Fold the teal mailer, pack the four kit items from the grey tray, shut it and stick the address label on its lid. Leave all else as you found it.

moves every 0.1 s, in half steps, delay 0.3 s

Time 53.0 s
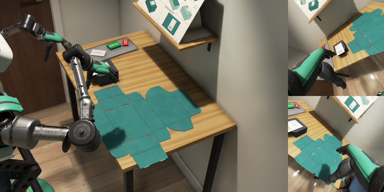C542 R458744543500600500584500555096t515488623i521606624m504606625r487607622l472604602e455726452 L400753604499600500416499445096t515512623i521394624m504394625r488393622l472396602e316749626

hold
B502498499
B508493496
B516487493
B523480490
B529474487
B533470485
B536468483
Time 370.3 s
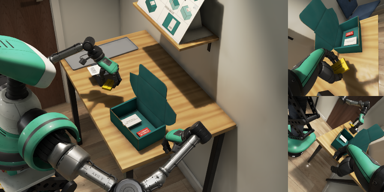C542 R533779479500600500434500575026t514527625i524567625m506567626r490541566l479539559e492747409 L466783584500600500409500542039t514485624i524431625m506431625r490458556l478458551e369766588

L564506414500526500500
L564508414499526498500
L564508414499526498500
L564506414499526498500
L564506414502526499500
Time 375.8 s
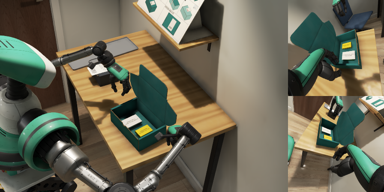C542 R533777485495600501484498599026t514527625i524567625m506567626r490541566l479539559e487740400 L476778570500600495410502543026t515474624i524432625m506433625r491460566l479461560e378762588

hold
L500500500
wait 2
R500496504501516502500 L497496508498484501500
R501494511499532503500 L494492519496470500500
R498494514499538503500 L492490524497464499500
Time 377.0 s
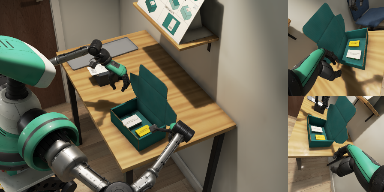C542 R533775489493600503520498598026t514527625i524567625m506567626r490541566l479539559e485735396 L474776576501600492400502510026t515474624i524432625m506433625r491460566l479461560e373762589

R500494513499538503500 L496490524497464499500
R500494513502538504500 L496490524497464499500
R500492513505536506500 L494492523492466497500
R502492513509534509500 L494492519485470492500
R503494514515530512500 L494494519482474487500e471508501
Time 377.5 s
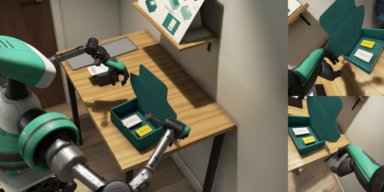C542 R534774492492600505549499587026t514527625i524567625m506567626r490541566l479539559e485732395 L473774582504599490402501479026t515474624i524432625m506433625r491460566l479461560e371762590

R500494513521528514500 L494496519481474485500
R500494513522526513500 L494494519478474484500
R502494513522526513500 L493494517478474484500
R502496513523526515500 L493496517480476483500
R502496513523528515500 L495498516480476483500
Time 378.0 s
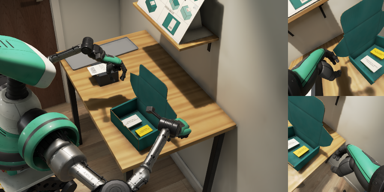C542 R534772496484596523571495570026t515527625i524567625m506567626r490541566l479539559e483729393 L473772587519595476411506454026t515474624i524432625m506433625r491460566l479461560e365765590

R504496512522528513500 L497498517478474484500
R504496512522526513500 L499496516479474486500
R506496513523526515500 L502498517479474486500
R513496516523526515500 L507498519478474484500
R522498522523528515500 L519500524480474483500
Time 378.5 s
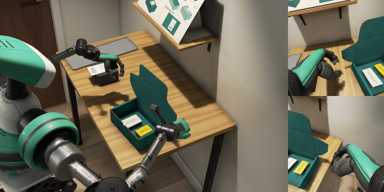C542 R534771500481586547587493549026t515527625i524567625m506567626r490541566l479539559e482724392 L472771591539585466426508433026t515474624i524432625m506433625r491460566l479461560e358769587

R531500527522528513500 L530500528480474483500
R538502530522528513500 L539502528478474484500
R537502529521526514500 L538502526481476485500
R524500517513516509500 L523500515488486490500
L507500505
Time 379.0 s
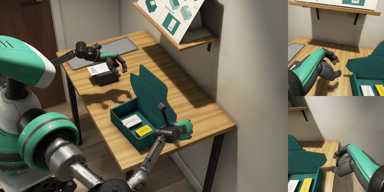C542 R541770507485572568597497524026t515527625i524567625m506567626r490541566l479539559e484731394 L479771597560571463445502417026t515474624i524432625m506433625r491460566l479461560e360775583

R500498500 L500498500500498500500
hold
R500500500
L500500500
hold
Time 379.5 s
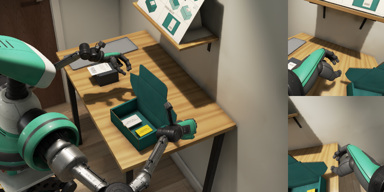C542 R544770510487567573598500518026t515527625i524567625m506567626r490541566l479539559e485736396 L482771599565567463451500413026t515474624i524432625m506433625r491460566l479461560e363776581

Re497514499
Re495528498
Re494538501
Re493546504
R502498499e489562510
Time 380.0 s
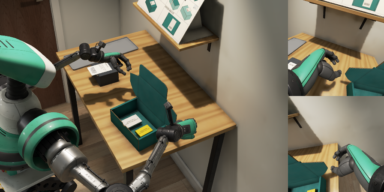C542 R544770510487567573598500518026t515527625i524567625m506567626r490541566l479539559e485739396 L482771599565567463451500413026t515474624i524432625m506433625r491460566l479461560e363776581

Re488572515
Re484576522
R499500498e481580530
Re481576534
hold
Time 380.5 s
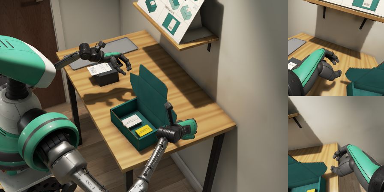C542 R544770510487567573598500518026t515527625i524567625m506567626r490541566l479539559e482755399 L482771599565567463451500413026t515474624i524432625m506433625r491460566l479461560e363776581

hold
Re497506504
R500500500
hold
R496500506 L504500494
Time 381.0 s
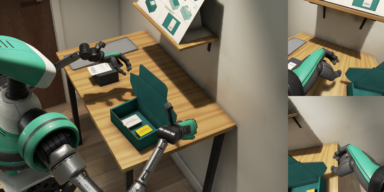C542 R544770510487567573598500518026t515527625i524567625m506567626r490541566l479539559e479765404 L482771599565567463451500413026t515474624i524432625m506433625r491460566l479461560e363776581

R480502530 L517500467
R467504550 L527502446
R471502544 L525500452500498500500
R481498530 L518498469e516502496
R486498521 L514498479
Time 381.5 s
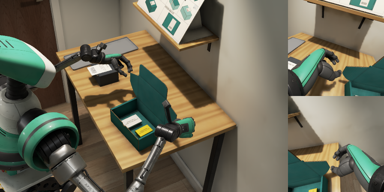C542 R540771516487567573598500518026t515527625i524567625m506567626r490541566l479539559e480767407 L485771593565567463451500413026t515474624i524432625m506433625r491460566l479461560e366778580

R488500517 L512500483
R492500511 L506500490
hold
L499500498
Rt500505500i500497500m500496500 Lt500497500i500503500m500503500
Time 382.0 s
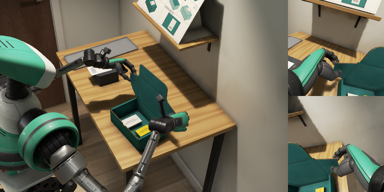C542 R537771521487567573598500518026t515527625i524567625m506567626r490541566l479539559e481770411 L489771588565567464451500413026t515474624i524432625m506433625r491460566l479461560e369778579

Rt500506500i500496500m500494500 Lt500495500i500504500m500505500
Ri500495500 Lt500495500i500504500
Rt500501500i500499500m500499500 Lt500496500i500505500m500503500
Rt501506499i500498500m500497499r500500499 Lt500496499i500502500l500500499
Rt500501500i500498500m500499500r500499500 Lt500499500i500502500m500501500l499500500
Rt501503499m500498499 Lt500497499m500502499
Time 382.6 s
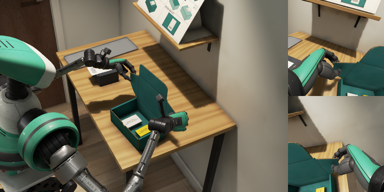C542 R537771521487567573598500518015t515532625i524563625m506562626r490541566l479539559e481770411 L489771587565567464451500413016t515469624i524437625m506438625r491460566l479461560e369778579

Rt501507498i500496499m500496499r500500498l500500498 Lt500493498i499503499m500504499r500500498l500500498
Rt500504500i500495500m500495500r499500500l501500500 Lt500497500i500505500m500504500r499500500l501500500
Rr500500501l500500501 Lm500503501
Rt499495501i500496500m500502500 Lt500500502i500503501m500504501r500500501l500500501
Ri500495500 Lt500498501i500505500m500505500
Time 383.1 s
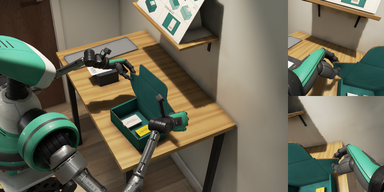C542 R537771521487567573598500518005t516538623i524559625m507558625r490540565l479539558e481770411 L489771587565567464451500413006t515463623i523441625m506442625r490460565l479461558e369778579

Ri500495500 Lt500496500i500506500m500501500
Ri500495500 Lt500497499i500502499m500502499
Rt501507498i499499499m500497499r500500499l501500499 Lt501492497i499502498m499505497r500500498l500500499
Rt501512497i499498498m499495498r500500497l501500497 Lt501487495i499504497m499508496r500500497l501500497
Rt502515495i499497497m499493497 Lt501486495m499508496
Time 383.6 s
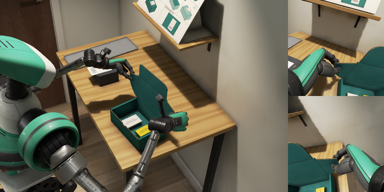C542 R537771521487567573598500518008t515534624i524552626m507560625r490540566l478539560e481769411 L489771587565567464451500413002t515463625i524448626m507444626r490460566l479461559e369778579

Rt501511496i499495497r500500497l501500497 Lr500500497l501499497
R496498497502502499500m500495498r500500497l501500497 L497498499500498500500r500500497
R484498490500510500500t501509497 L489500488500490500500l500500498
R470498486500520500500r500500497l500500498 L478500475500480500500r500500497l500500498
R462498488500526500500r500500497l500500498 L477498467500474500500
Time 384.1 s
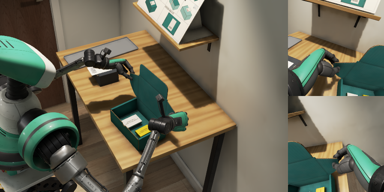C542 R536771521487567573598500518000t515540623i524552624m506557624r491540562l479539556e481770411 L489771587565567464452500412000t515461624i524448624m506444625r490460562l479460556e369778578

R459500494501530502500l500500498 L481498462500470500500t502488496m500508496r500499497l500499498
R458500501501532502500 L488498459500468500500
R457500508500532500500t504507498i498494498m499494497r499501498l500501499 L492500457499468498500t504490496i498505498m499510495l500499498
R456500515500530500500 L499500453497470499500t505492497i498506498r499499498
R458500519501530502500e503526550 L505498453498470501500
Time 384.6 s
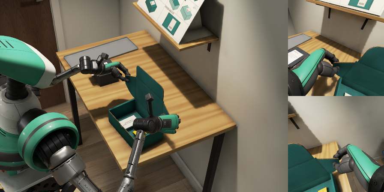C542 R529771518505567574600500494000t512543622i524553624m506558624r491540558l479539553e476775410 L484771581572567481474501403000t513458623i524447625m507443626r491459558l479459553e370784573

R461500524501528502500t505505499i498492497r500502499l500501499 L511500454500472500500
R465500529500526500500 L515500459500476500500t502489496m500504498r500498499l500499499e548500471
R467500532500522500500 L520500459500478500500i499508497m500501500e549496473
R471502531501518502500t504504499i499494498m500496499 L519500461498482501500t499491497i499507498r500499500
R488502515501506502500t499503499i500497499m500502501 L510500479498496501500t499498499i500503499m500501499r500501500l500501501
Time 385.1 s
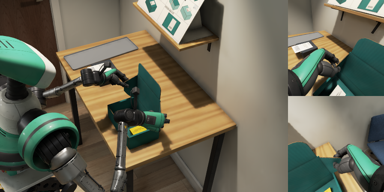C542 R520770522525567570594500467000t513542622i523554625m505557624r490542556l478541551e476782423 L484771572575567501501500400001t518462624i524442626m506448623r490458556l478459551e380787564

R503502496498492501500t497503498i500497499m500505502r500499500 L497500499500510500500t499501500i499501499m500500499
R516502483498480501500t496502499i500498499m500505502 L487502518500520500500t499502500i499500499m500499499r500501500
R525502474498474501500t497501499i500499499m500504501 L483502533498526501500t499502500i500499500m500498500
R531502469500468500500t498500499i500500499m500504500e498466416 L481500543500532500500t499503500i500498500m500497500
R534502461500466500500i499501499e493456407 L475500544500536500500t500504500i500497500m500497500
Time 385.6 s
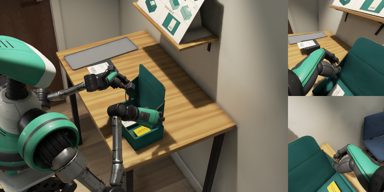C542 R519770523526567570594500465003t514539623i523557626m505558624r490541556l478541551e476783425 L485771569574567503504500400004t518463624i524441626m506447623r490458556l478459551e382787563

R526500449500464500500t501491500i499509500m500508500r500499502l500499502 L460498540500536500500t499509500i500492500m500489501r500502503l501501503
R519498444500464500500t501494501i500506501m500504501l500499504 L451498536500536500500t498503500i500498500m500494501r500501506l501501504
R515498454502464499500t502489502i501509501m501508501r500500506l500499503 L462500531499536498500t498507500i500495499m500491501r500501505l501501502e421478538
R520500472503464501500t501486501i501511500m501511500r500500504l501499505 L479500529498536496500t499510500i500491500m500489501l501501504
R526504489504464503500t501484501i501514500m501514500r500499503 L497504530496536497500t499514500i500486500m500485501r500500502l500501504
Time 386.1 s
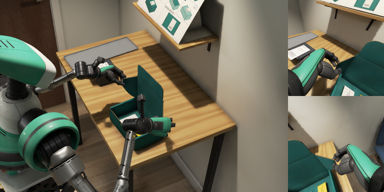C542 R525771512503567574600501495016t513534623i522563625m505566624r490540558l478540553e473772402 L476771579571567480473500404019t517470624i524435626m506438624r490460559l478460554e363785573

R531504500505464502500m500509500r500500502l501499504e518462487 L511504530496536497500r500500502
R531504504506464504500t501494500m500503500r500500502l500500502 L515502530496536496500r500500502l500500502
R531502504506464504500r500500502 L514504529496536496500r500500502
R531502504506466504500r500500502 L514504529494534496500r500500502
R532504506505466502500t500499500 L515504530495534498500r500500502
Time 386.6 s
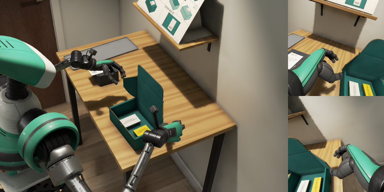C542 R531771509477564573596502528047t515517624i524578626m506579625r491540564l479539559e474762396 L475772586562564455442499418047t515484624i524422626m506422625r490460563l478461559e354778580

R530504507505464502500 L517504529496536497500
R529504508506464504500 L518504527496536496500
R527504509506464504500 L518504522496534496500
R519502515505466502500 L518502513496532496500
R499500530503476501500 L527502491498524496500
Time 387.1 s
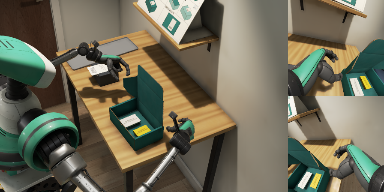C542 R538772510453559565582502557048t515516624i524578626m506579625r491540565l479539559e482763406 L479773593546560434419498441048t515485624i524421626m506422625r490460566l478461559e361773584

R486500539500488500500 L531500473499512498500
R486500525 L521498478
hold
L499500498
R500500500
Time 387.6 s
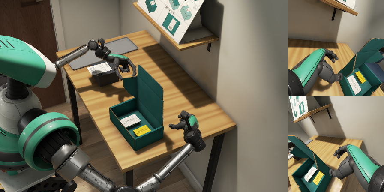C542 R538773516441557557570502572048t515516624i524578626m506579625r491540565l479539559e488766418 L485773591535557425410499457048t515485624i524421626m506422625r490460566l478461559e372771584

hold
hold
R500500500
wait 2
R486500512502502499500 L509498487502502499500
R472500525503504496500 L518498473503504496500
R465500529503504496500 L522498464503504496500
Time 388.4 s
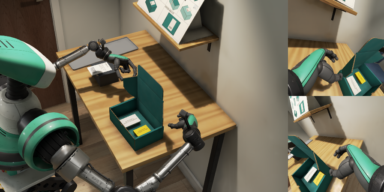C542 R538773516441557557570502571048t515516624i524578626m506579625r491540565l479539559e488766418 L485773590535557426410499456048t515485624i524421626m506422625r490460566l478461559e372771584

R467498528503504496500 L522500464503504496500
R467500528503504496500 L521498467503504496500
R465498529503504496500 L521498467503504496500
R465498529503504496500 L522498464503504496500
R467498528503504496500t501503500i500497500m500498500 L522498464501504497500t501497500i500503500m500503500
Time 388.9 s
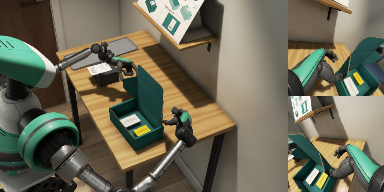C542 R530773523445558560573498569048t515516624i524578626m506579625r491540565l479539559e485768416 L490773582534558426409502460048t515485624i524421626m506422625r490460566l478461559e375773582

R473500527i500498500m500499500e500500500 L520498468t501493499m500503499
R480500526t502511499i499495499m500496499r500501498l500500498 L516500474t502484498i499507499m500507498r500500497l501499498
R484500522t502520496i499491498m500491498r500500497 L511500477t503476495i499511498m500510497
R484500517t502521496i499490498m500490498l501500497 L509500478t503478495i499511498m500510498r500500497l501499497
R488498515t502517496i499491499m500492499r500500497 L508500480t503482495i499511498m500509498r500500497
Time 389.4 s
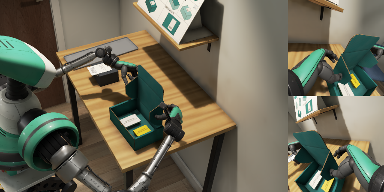C542 R523773530447558562574495567043t514519624i524575625m506577625r491540565l479539559e485769416 L495773574533558425407504462039t514479623i523425625m506426624r490460565l479461559e379773580

R488498517t502509498i500492499r500500497l501501498 L511500481t502488496i499510498m500507498r500500497l500500498
R493498517t502510497i500489498m500494499l500500498 L510500484502500499500t501487496i499513497m500510498r500500497l500500498
R495498516t502509498i500490498m500493499r499501497l500500498 L511500486t501487496r500500497l500500498
R496498515t502510498l500500498 L512500489t501486496i500510498m500507499l500499498
R498498514t501511497i499493499m499494499l500501498 L512500492t500485495i500509498m500506499r500499497l500499498
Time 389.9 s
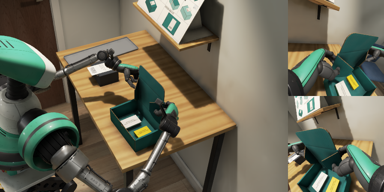C542 R520773534447558562574495567015t515536621i523565624m506566623r491540561l479540555e485770419 L498773570533558426408504462012t516463620i522435624m506437622r490460561l479460555e381774579

R499500512t502513496i499492498m499495499r500501498 L510500493i500508498m500505499l500499498
R497500513t502515495i499490498m500494499l500501499 L509500491t502486495i499509498m500506499
Rt503517493i499490497r500501499l500501499 L509500491r499499499l500499499
R496500509t503519493i499489497m500494498r500501499l500501499 L509500491t503483494i499509498m500506499
Rl500501499 Lt503482493i499509497r499498499
